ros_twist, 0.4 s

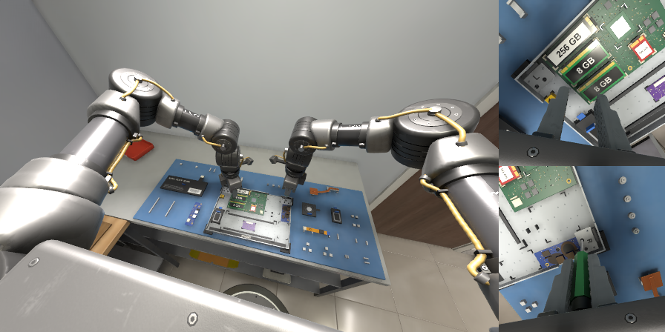R 535 -43 122, 0 0 -100, 99 -14 0, 16. L 493 180 99, 0 0 -100, -81 -59 0, 30. Base. Head 14 48. Camera 127 19 694, 65 16 -74, 24 -97 0

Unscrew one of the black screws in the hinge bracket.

right_twist: {linear: {x: 0.001, y: 0.000, z: -0.007}, angular: {x: 0.00, y: 0.00, z: -0.70}}
right_gripper: {position: 0.000}
left_twist: {linear: {x: 0.000, y: 0.000, z: 0.000}, angular: {x: 0.00, y: 0.00, z: 0.00}}
left_gripper: {position: 0.030}
cmd_vel: {linear: {x: 0.000, y: 0.000}, angular: {z: 0.000}}
head: {pan: 0.00, tilt: 0.00}
